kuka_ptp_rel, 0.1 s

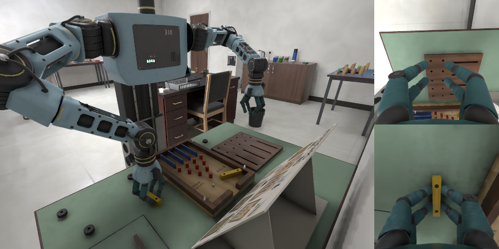R joints 74 54 -125 120 52 -56 -18, 299 -205 799, 0 0 -100, -17 99 0, 9, tips 19 -13 130, 19 13 131, -19 12 131, -19 -13 131. L joints 72 105 -99 129 76 -66 -156, 288 412 929, 0 0 -100, 100 -3 0, 30, tips 18 23 131, 19 -23 131, -19 -23 131, -19 23 131. Torso joints 781. Base. Camera 722 -417 1256, -68 61 -41, 67 74 -2

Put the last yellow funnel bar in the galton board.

R: PTP_REL {A1 0.91, A2 1.33, A3 0.76, A4 1.87, A5 0.83, A6 -1.44, A7 -3.67}
R: GRIP(0.0)
L: PTP_REL {A1 0.00, A2 0.07, A3 0.00, A4 0.05, A5 -0.01, A6 0.02, A7 -0.01}
L: GRIP(30.3)
